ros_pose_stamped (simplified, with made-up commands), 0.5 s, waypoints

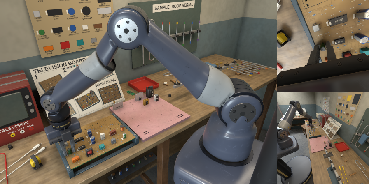R 526 300 39, 0 1 -100, -28 -96 0, 20. Base. Camera -31 540 564, 57 -67 -47, -78 -63 -4
pose: {position: {x: 0.5264, y: 0.3005, z: 0.0392}, orientation: {x: -0.990, y: 0.143, z: 0.001, w: 0.003}}
gripper: {position: 0.0205}
base: {forward: 0.0000, left: 0.0000, turn_left: 0.000}

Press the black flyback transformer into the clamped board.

pose: {position: {x: 0.5293, y: 0.2598, z: 0.0909}, orientation: {x: -0.990, y: 0.144, z: -0.002, w: -0.002}}
gripper: {position: 0.0565}
base: {forward: 0.0003, left: 0.0007, turn_left: 0.000}
